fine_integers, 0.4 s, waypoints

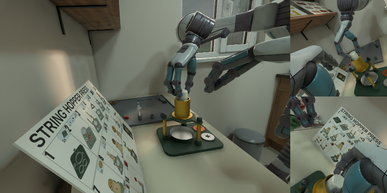R 597 -30 210, 0 0 -100, 86 52 0, 33, tips 22 30 153, 33 83 154, 9 84 154. L 536 192 234, 26 -36 -90, -51 73 -45, 119, tips 21 14 152, 30 -130 154, 6 -130 154. Base. Camera 742 435 344, -1 -95 -30, -100 4 -7
59660,-3029,21043,-15449,-27352,-45,3257,2172,3028,15289,3339,8267,15442,909,8383,15444,53574,19203,23377,-8814,27923,-6549,11900,2136,1355,15192,2993,-12973,15355,582,-13026,15444,0,0,0

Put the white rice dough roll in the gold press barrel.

59582,-2958,20007,-15544,-27347,-25,1798,2200,3607,15192,3297,7962,15372,898,8090,15357,53583,19194,23385,-8842,27989,-6426,11900,2134,1349,15194,2996,-12957,15361,582,-13008,15449,-47,-30,-2
